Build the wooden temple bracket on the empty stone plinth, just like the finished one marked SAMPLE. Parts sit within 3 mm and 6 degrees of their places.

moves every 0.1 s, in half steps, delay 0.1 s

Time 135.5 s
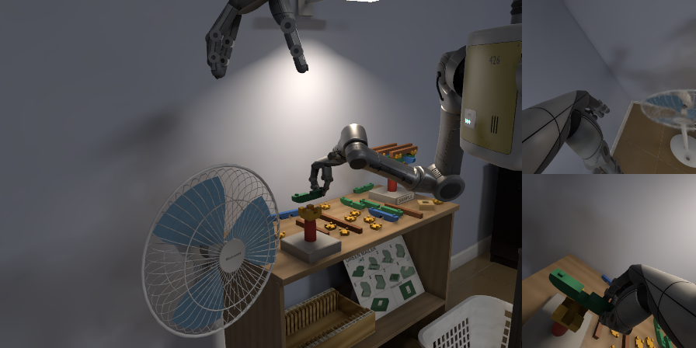C515 R546603583491599506443490582012t516536634i526565635m507565635r489547560e643594565 L499497406500600500600500498104t509510633i525388635m506387635r489387631e592448346

Rt502521492
Rt502521492
Rt502521492
Rt502521492
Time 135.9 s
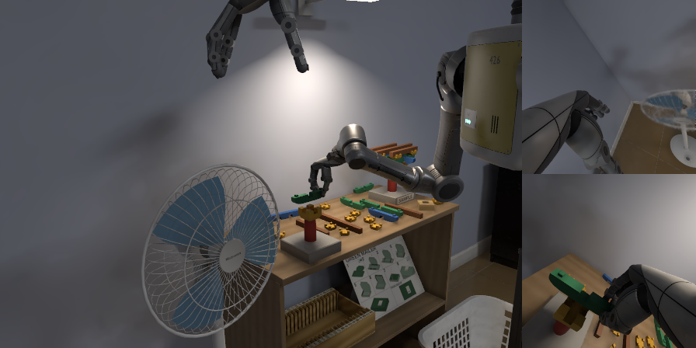C515 R545603583492600505443491582012t516536634i526565635m507565635r489547560e643594565 L499497406500600500600500498104t509510633i525388635m506387635r489387631e592448346

Rt502521493
Rt502521493
Rt502521493
Rt502521492
R504500502t502521492
Rt502521492
Rt502521492
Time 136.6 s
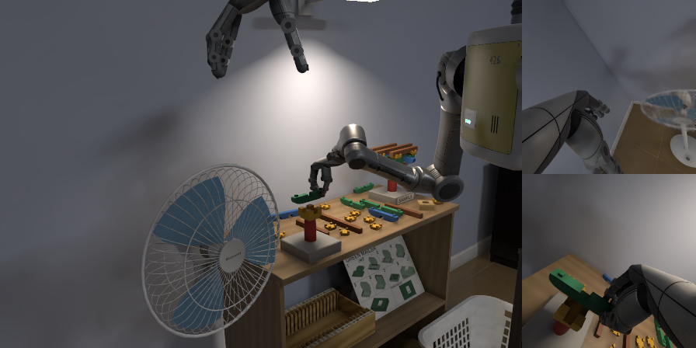C515 R545603583492600505443491582012t516536634i526565635m507565635r489547560e643594565 L499497406500600500600500498104t509510633i525388635m506387635r489387631e592448346

R502498501t502521493
Rt502521493
Rt502521493
R504506500t502521492
R505512498502498501500t502521492
